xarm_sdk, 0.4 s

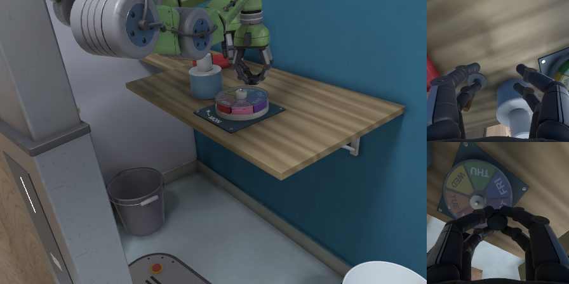R 442 -115 112, 0 0 -100, 43 -90 0, 8, tips 19 -13 145, 18 11 144, -18 12 144, -18 -14 145. L 600 103 100, 0 0 -100, -57 -82 0, 57, tips 19 37 146, 18 -37 147, -18 -37 147, -18 36 147. Base. Camera -315 -739 463, 59 64 -49, 70 -71 -9
right.set_servo_cartesian([441.5, -115.1, 111.6, 180.0, 0.3, 25.3])
right.set_gripper_position(56)
right.move_thumb(18.8, -13.0, 144.5)
right.move_index(18.4, 11.3, 143.9)
right.move_middle(-18.4, 12.0, 143.8)
right.move_ring(-18.4, -14.1, 144.6)
left.set_servo_cartesian([599.9, 103.3, 100.0, 179.8, 0.1, -34.4])
left.set_gripper_position(385)
left.move_thumb(18.5, 36.6, 146.1)
left.move_index(18.4, -36.5, 146.7)
left.move_middle(-18.4, -36.7, 146.8)
left.move_ring(-18.4, 36.2, 146.8)
base.move(0.0, 0.0, 0.0)

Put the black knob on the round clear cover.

right.set_servo_cartesian([440.3, -67.2, 101.4, 180.4, 0.0, 34.7])
right.set_gripper_position(0)
right.move_thumb(18.3, -4.3, 140.7)
right.move_index(18.4, -0.6, 139.0)
right.move_middle(-18.4, 0.3, 139.0)
right.move_ring(-18.4, 0.0, 138.9)
left.set_servo_cartesian([600.1, 103.7, 99.7, 179.8, 0.1, -34.4])
left.set_gripper_position(384)
left.move_thumb(18.5, 36.0, 146.1)
left.move_index(18.4, -36.6, 146.6)
left.move_middle(-18.4, -36.6, 146.9)
left.move_ring(-18.4, 36.1, 146.9)
base.move(0.1, 0.1, 0.0)
